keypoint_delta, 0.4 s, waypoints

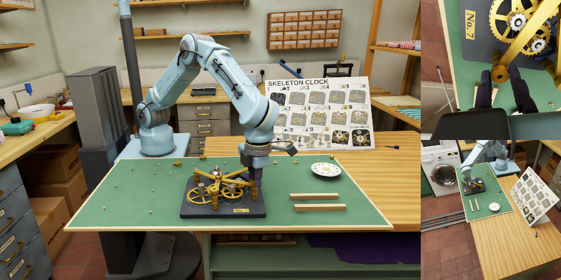R 108 392 648, 0 100 1, -34 -1 94, 24. Base. Camera 482, -2 38 93, 100 5 0

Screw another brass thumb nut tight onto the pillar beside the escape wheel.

R487502500462500513534500487 B500500500
